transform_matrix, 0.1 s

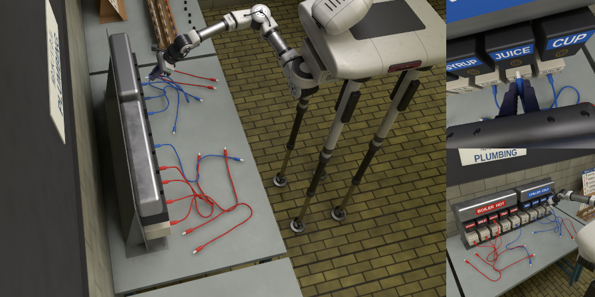R 853 -269 208, 67 -2 -74, 0 -100 3, 12. Base. Camera 936 1148 1640, -17 -55 -82, -97 25 3
matrix: 0.745 -0.003 0.667 0.853 0.015 -1.000 -0.021 -0.269 0.667 0.025 -0.745 0.208; gripper: 0.012
base: 0.000 0.000 0.000

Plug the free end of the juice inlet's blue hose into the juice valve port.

matrix: 0.745 -0.011 0.667 0.858 0.008 -1.000 -0.026 -0.267 0.667 0.025 -0.745 0.204; gripper: 0.000
